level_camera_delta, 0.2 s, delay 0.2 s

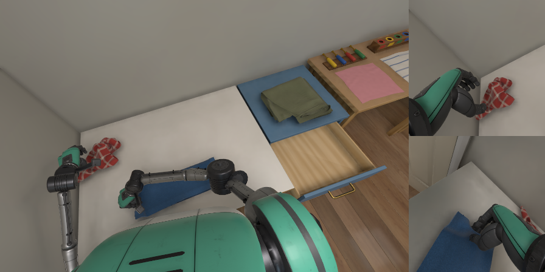R -397 897 188, 8 100 3, -93 9 -36, 6, tips 15 28 124, 21 48 125, 5 49 126, -13 48 122, -28 49 109. L -552 690 330, -17 94 29, 47 34 -82, 47, tips 15 -16 125, 21 -77 125, 4 -78 125, -13 -78 122, -28 -80 109. Base. Camera 1714, -8 86 51, 100 9 0

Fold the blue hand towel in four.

R502498500500500501494t506545479i497477488m501487493r500499499l500500500 L500500500500500500499t500500500i500500500m500500500r500501500l500500500 B500500500
